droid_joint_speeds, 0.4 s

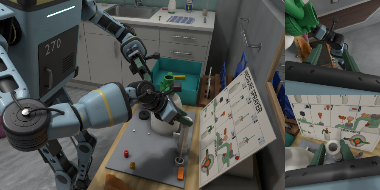R joints 75 35 -75 93 36 -44 -141, 622 -97 167, 68 39 -62, 50 -87 1, 40. L joints 52 42 -66 117 -70 -3 1, 442 -1 265, 46 -88 9, -47 -15 87, 57. Torso joints 489. Base. Camera 640 -708 651, -23 80 -55, 96 29 1

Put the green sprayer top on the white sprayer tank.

[0.00, 0.00, 0.00, 0.00, 0.00, 0.00, 0.00, 0.76, 0.78, 0.08, -0.35, -0.24, 0.20, 0.77, 1.17, 0.48, 0.000, 0.000, 0.000, 0.000]
